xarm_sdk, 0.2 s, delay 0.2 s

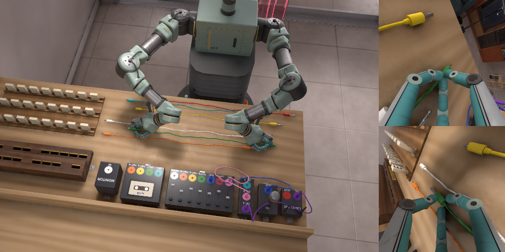R 514 -364 18, -1 -73 -68, 1 68 -73, 22, tips 0 -20 147, 17 8 146, -17 8 146. L 516 249 14, 0 73 -68, 0 68 73, 4, tips 0 15 146, 8 -1 142, -7 -1 142. Base. Camera 1317 -35 1511, -49 -5 -87, -12 99 1
right.set_servo_cartesian([513.6, -364.2, 17.8, -132.9, 0.3, 179.2])
right.set_gripper_position(130)
right.move_thumb(0.0, -19.7, 147.1)
right.move_index(16.8, 7.7, 146.0)
right.move_middle(-16.6, 8.0, 146.0)
left.set_servo_cartesian([516.0, 249.1, 14.3, 133.0, 0.2, -180.0])
left.set_gripper_position(26)
left.move_thumb(0.0, 15.3, 146.4)
left.move_index(7.6, -0.6, 142.3)
left.move_middle(-7.4, -0.9, 142.3)
base.move(0.0, 0.0, 0.0)

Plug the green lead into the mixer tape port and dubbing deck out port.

right.set_servo_cartesian([513.3, -364.2, 15.0, -133.1, 0.3, 179.1])
right.set_gripper_position(183)
right.move_thumb(0.0, -19.9, 146.6)
right.move_index(17.8, 18.7, 147.7)
right.move_middle(-17.5, 16.7, 148.4)
left.set_servo_cartesian([517.1, 248.4, 14.2, 132.9, 0.1, -180.0])
left.set_gripper_position(0)
left.move_thumb(0.0, 15.0, 146.3)
left.move_index(-2.8, 0.4, 137.2)
left.move_middle(1.6, -0.5, 138.0)
